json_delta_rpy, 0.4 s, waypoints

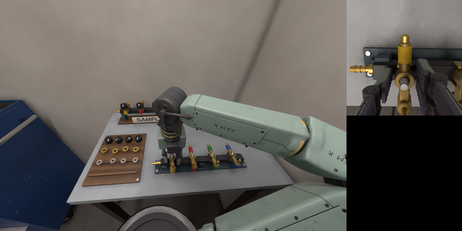R 465 -92 60, -1 0 -100, -22 -98 0, 33. Base. Camera 237 -26 468, 73 -23 -64, -30 -95 0

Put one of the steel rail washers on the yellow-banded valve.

{"arm": {"position": {"x": 1.4, "y": 2.8, "z": 46.3}, "rotation": {"roll": 0.0, "pitch": -0.1, "yaw": 1.3}}, "base": {"forward": -0.1, "left": 0.1, "turn_left": 0.0}}
